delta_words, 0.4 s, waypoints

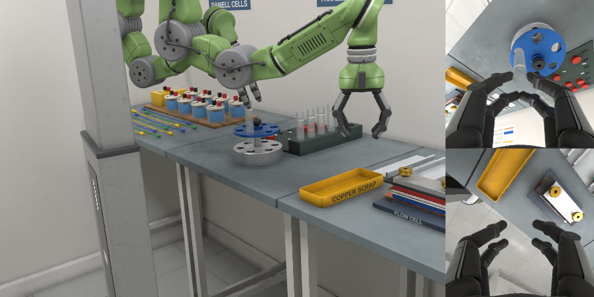R 279 302 1065, 0 100 0, 97 0 -24, 42, tips 19 -28 146, 18 29 146, -18 29 147, -18 -29 147. L 68 307 1499, 34 94 0, 5 -1 100, 18, tips 18 17 146, 18 -17 146, -18 -6 142, -18 6 142. Base. Camera 508, -2 29 96, 100 8 0

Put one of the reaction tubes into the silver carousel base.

R right 0 open 1t500501500i500500500m500500500r500500500 L left 1 down 30 near 1 tipaway 0 close 15t500489496i500516494m500504499r500496499 B500500500
